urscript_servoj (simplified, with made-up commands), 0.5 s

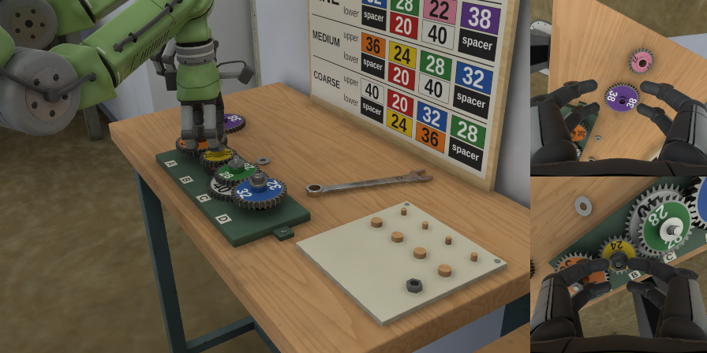R joints -28 -21 53 75 130 135 -81, 402 -27 63, 0 0 -100, -52 -86 0, 22, tips 18 -19 131, 18 19 131, -18 19 131, -18 -18 131. L joints 6 -11 51 73 120 147 -44, 479 240 105, 0 0 -100, 93 36 0, 55, tips 18 35 135, 18 -36 135, -18 -35 135, -18 35 135. Torso joints 809. Base. Camera 92 -864 466, 39 79 -47, 88 -47 -7
right: servoj([-0.4913, -0.3627, 0.9166, 1.3014, 2.2605, 2.3532, -1.4160])
right: rq_move(211)
right: set_thumb([0.018, -0.019, 0.131])
right: set_index([0.018, 0.019, 0.131])
right: set_middle([-0.018, 0.019, 0.131])
right: set_ring([-0.018, -0.018, 0.131])
left: servoj([0.1048, -0.1921, 0.8871, 1.2680, 2.1019, 2.5686, -0.7713])
left: rq_move(144)
left: set_thumb([0.018, 0.035, 0.135])
left: set_index([0.018, -0.036, 0.135])
left: set_middle([-0.018, -0.035, 0.135])
left: set_ring([-0.018, 0.035, 0.135])
set_torso([0.809])
set_base([0.000, 0.000, 0.0000])

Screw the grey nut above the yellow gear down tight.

right: servoj([-0.4557, -0.4606, 1.0570, 1.2193, 2.3079, 2.2856, -2.2579])
right: rq_move(213)
right: set_thumb([0.018, -0.018, 0.130])
right: set_middle([-0.018, 0.018, 0.131])
left: set_index([0.018, -0.036, 0.136])
